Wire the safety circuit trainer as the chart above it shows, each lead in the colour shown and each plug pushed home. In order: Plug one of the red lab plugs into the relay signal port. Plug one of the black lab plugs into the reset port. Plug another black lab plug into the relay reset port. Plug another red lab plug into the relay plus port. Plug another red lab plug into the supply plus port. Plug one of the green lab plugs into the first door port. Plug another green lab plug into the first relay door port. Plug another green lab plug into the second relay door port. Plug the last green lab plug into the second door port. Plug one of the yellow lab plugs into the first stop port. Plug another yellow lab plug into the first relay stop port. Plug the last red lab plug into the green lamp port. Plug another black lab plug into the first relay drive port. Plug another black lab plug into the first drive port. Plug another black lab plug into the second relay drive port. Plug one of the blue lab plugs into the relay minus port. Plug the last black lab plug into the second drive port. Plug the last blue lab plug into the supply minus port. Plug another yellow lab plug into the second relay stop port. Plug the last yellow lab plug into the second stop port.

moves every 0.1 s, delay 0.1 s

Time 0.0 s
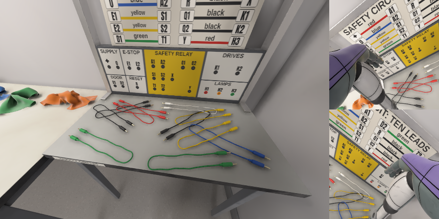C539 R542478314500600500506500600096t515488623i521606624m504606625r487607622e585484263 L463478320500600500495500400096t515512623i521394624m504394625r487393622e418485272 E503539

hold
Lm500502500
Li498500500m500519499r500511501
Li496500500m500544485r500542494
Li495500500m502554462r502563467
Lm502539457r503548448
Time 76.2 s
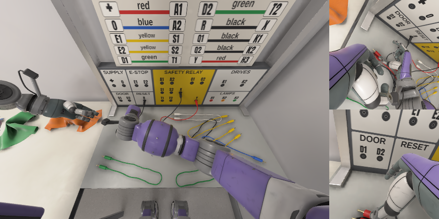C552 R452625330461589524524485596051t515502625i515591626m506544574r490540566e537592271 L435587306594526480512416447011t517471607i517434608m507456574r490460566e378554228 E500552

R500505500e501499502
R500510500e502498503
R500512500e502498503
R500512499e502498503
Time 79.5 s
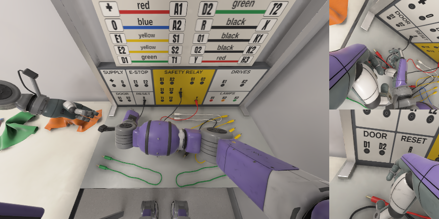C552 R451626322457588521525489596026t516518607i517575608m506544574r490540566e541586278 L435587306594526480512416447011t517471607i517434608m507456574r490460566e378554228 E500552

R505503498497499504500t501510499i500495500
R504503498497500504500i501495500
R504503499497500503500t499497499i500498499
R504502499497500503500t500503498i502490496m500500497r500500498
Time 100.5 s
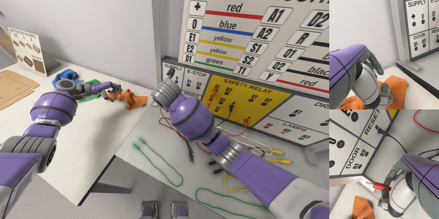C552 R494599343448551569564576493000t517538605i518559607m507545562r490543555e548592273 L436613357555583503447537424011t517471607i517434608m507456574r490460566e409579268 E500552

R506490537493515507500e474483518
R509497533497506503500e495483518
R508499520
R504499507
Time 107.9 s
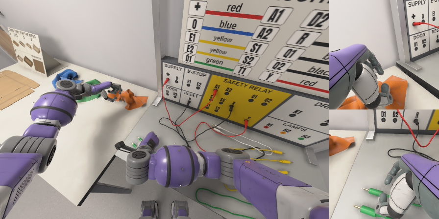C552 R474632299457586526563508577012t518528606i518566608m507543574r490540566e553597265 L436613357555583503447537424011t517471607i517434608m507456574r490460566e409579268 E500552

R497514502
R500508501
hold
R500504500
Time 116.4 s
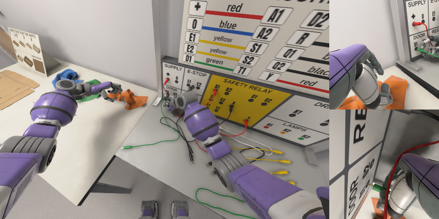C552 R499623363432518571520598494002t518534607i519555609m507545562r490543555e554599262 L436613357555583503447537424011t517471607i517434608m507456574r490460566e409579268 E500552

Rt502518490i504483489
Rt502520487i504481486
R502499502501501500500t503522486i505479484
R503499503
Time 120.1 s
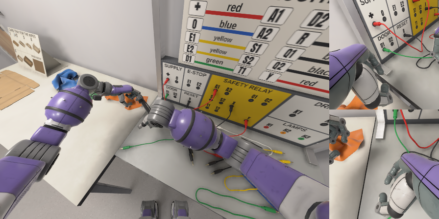C552 R473617310436576490541545579011t518528606i518566608m506544574r490540566e563591272 L462613344533594490423521440011t517471607i517434608m507456574r490460566e411582265 E500552

R483507478517472495500 L515500493500505504500
R484509479518472497500e510496502 L514500494500505504500
R485510481518472500500e513495502 L514499494501505504500
R486513482517473501500 L513499494501505504500
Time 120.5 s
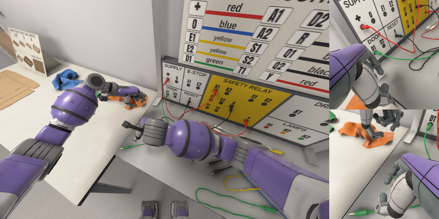C552 R467620300447584487505518598011t518528606i518566608m506544574r490540566e566589273 L468613341527596489418517446011t517471607i517434608m507456574r490460566e412582266 E500552

R488518484513478502500 L511500495501504503500
R491521488509486502500 L508500496501503502500
R495515493504493502500 L505500497
R499505497501498501500
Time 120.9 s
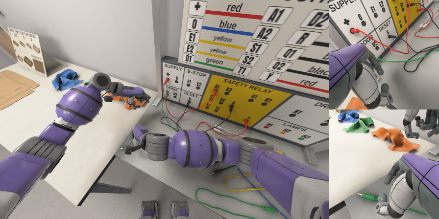C552 R462628294449585487477500597011t518528606i518566608m506544574r490540566e568590270 L472613339522597489414514451011t517471607i517434608m507456574r490460566e413582267 E500552

hold
hold
R493505499500502500500
R487511498500503500500
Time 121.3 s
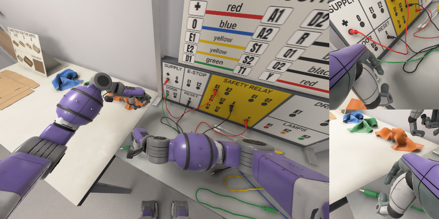C552 R462629294449585488477500597011t518528606i518566608m506544574r490540566e567591270 L472613339523597489414514451011t517471607i517434608m507456574r490460566e413582267 E500552

R486515497
R488517498500501500500e488505496
R492517498e492504497
R496514499
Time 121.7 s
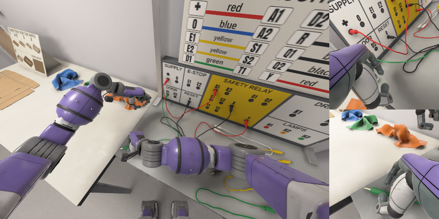C552 R456635293449585489479500598011t518528606i518566608m506544574r490540566e562594268 L472613339523597489414514451011t517471607i517434608m507456574r490460566e413582267 E500552

R500508499
hold
hold
hold
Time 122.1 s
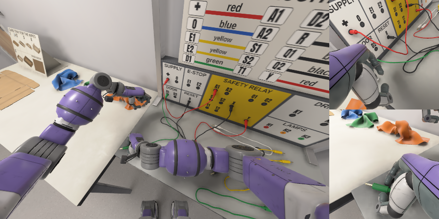C552 R456638292448585489479500598011t518529606i518566608m506544574r490540566e561595267 L472613339523597489414515451011t517471607i517434608m507456574r490460566e413582267 E500552

Rt500502500i500497500
Rt499504500i500495500
hold
Rt499503500i500496500
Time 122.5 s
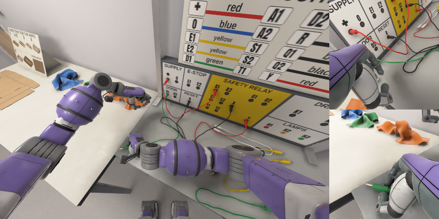C552 R456638292448585489479500598008t518530606i518563607m506544574r490540566e561595267 L472613339523597489414514451011t517471607i517434608m507456574r490460566e413582267 E500552

Ri501496500
R500502501t500502500i501496500
Rt500503500i501496500
Rt500503498i500496498r500500499
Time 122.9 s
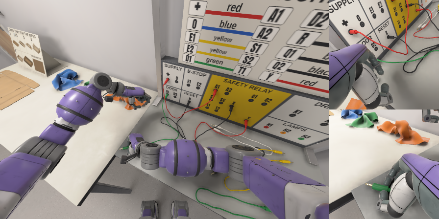C552 R456638293448585489479500598003t518533606i519558608m506544574r490540566e561595267 L472613339523597489414514451011t517471607i517434608m507456574r490460566e413582267 E500552

Rt501512495i502489494m500500497r500500497
Rt502519490i504483489
Rt502520489i503482489m500500497r500500497
Ri503482488m500500497r500500497
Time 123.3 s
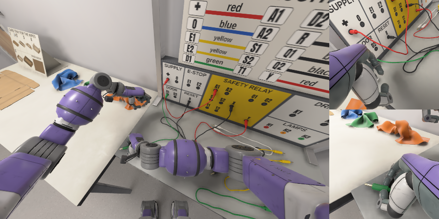C552 R456638293448585489479500598000t518535606i519557607m506544571r490540564e561595267 L472613339523597489414514451011t517471607i517434608m507456574r490460566e413582267 E500552

Rm500500497r500500497
Rm500500497r500500497
Rm500500497r500501497
R501498500
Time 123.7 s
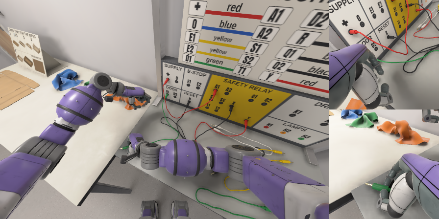C552 R456638293448585489479500598000t518535606i519557607m506544568r490541560e561595267 L472613339523597489414514451011t517471607i517434608m507456574r490460566e413582267 E500552

R505486501m500500497r500501498
R510472504499502500500t502517490i504483489m500500497r500501498
R522465507497509499500t501512493i502487492r500501498e514491507
R532468508494518499500t501509495i502490494m500501498r500501498e515494502
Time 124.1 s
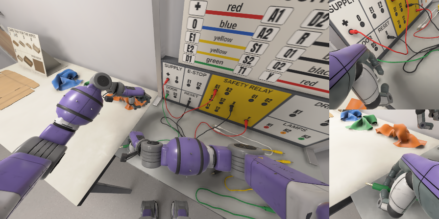C552 R459630294448585490482501598000t518536606i519557608m507544564r490542557e565592269 L472613339523597489414515451011t517471607i517434608m507456574r490460566e413582267 E500552

R536475509491525499500t501511494i502488493r500501499
R537482509489529500500t501513492i501486491
R537488509489531501500t502515491i504485490
R538490510489531502500t502517490i504483489e505506489
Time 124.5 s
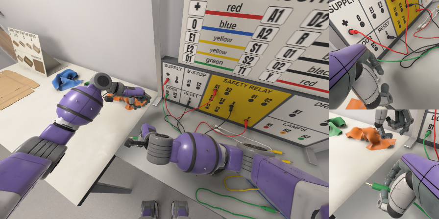C552 R474620298446584498519515597000t518536606i518557608m506545562r490543555e569594265 L472613339523597489414515451011t517471607i517434608m507456574r490460566e413582267 E500552

R541492511489532503500t502519488i504482487e507504490
R543495512490532504500e509504488
R543497512491531505500e511504485
R543498511491530506500e512504484
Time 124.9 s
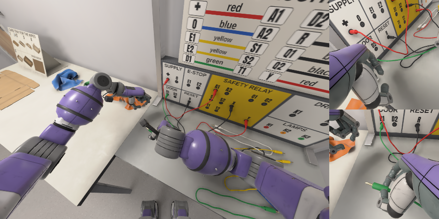C552 R490617302443582509555529579000t518536606i519557608m506545562r490543555e572595261 L472613339523597489414515451011t517471607i517434608m507456574r490460566e413582267 E500552

R545500512492531508500e513504483
R544502513493531508500e513503482
R544503513494531509500e512503482
R543504513496531509500e511502481
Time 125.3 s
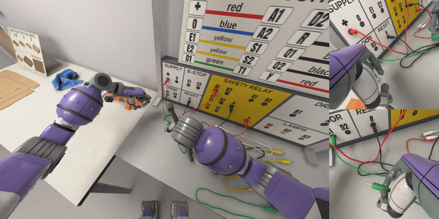C552 R511616309442577528580546538000t518536606i519557608m506545562r490543555e579597252 L472613339523597489414515451011t517471607i517434608m507456574r490460566e413582267 E500552

R541505514497530509500e508503481
R540505515498530510500e505503482
R539508515499531511500e503505483
R539508516501531511500e494509480
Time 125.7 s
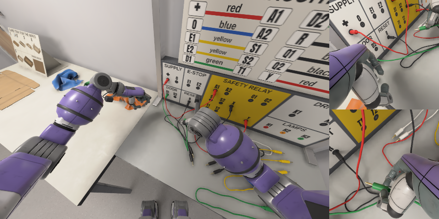C552 R529618316449570550580560498000t518536606i519557608m506545562r490543555e582599244 L472614339523597489414515451011t517471607i517434608m507456574r490460566e413583267 E500552

R542509521502529509500e481514478
R543512525502525508500e472515483
R536512527502515504500e479509496
R527509525501506501500e493501506
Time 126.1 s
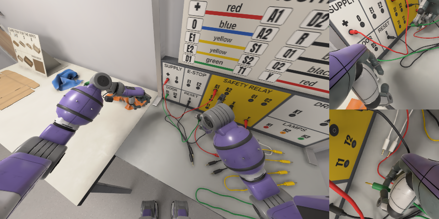C552 R547622326463562569564571471000t518536606i519557608m506545562r490543555e573603238 L472613339523597489414515451011t517471607i517434608m507456574r490460566e413582267 E500552

R515504516t502519488i504480487e500498507
R505501505
R500500501t502517490i504482489
Rt501513493i503486492
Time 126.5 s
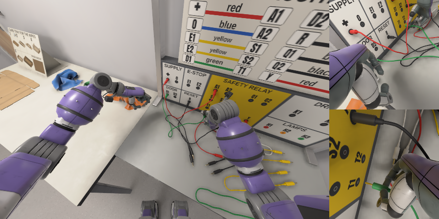C552 R553624332464562570563571469000t518536606i519557608m506545562r490543555e574603240 L472613339523597489414514451011t517471607i517434608m507456574r490460566e413582267 E500552

Rt500509495i502490494m500501499r500501499
hold
Rm500500501
R500499502499499500500r500499501
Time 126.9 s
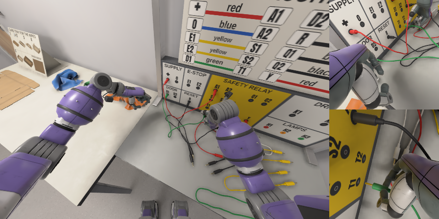C552 R553624332465562570564571470001t518535606i518557608m506546561r490544555e573603240 L472613339523597489414514451011t517471607i517434608m507456574r490460566e413582267 E500552

R501499503498498501500
R502499504498497501500
R502499504498497501500
R502499503498498501500
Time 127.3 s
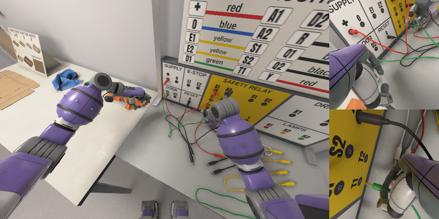C552 R553624333462563567564571470001t518535606i518557608m506545563r490543556e574602242 L472613339523597489414514451011t517471607i517434608m507456574r490460566e413582267 E500552

R502499503498498501500
R502499504
R502500504
R502500503
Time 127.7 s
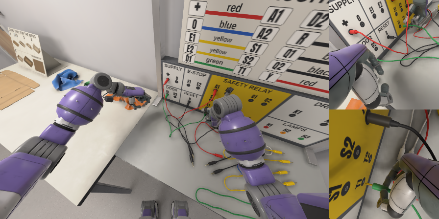C552 R554623335460564565564571470001t518535606i518557608m506545563r490543556e575601244 L472613339523597489414514451011t517471607i517434608m507456574r490460566e413582267 E500552

R502500503
R501500504
R501500504
hold
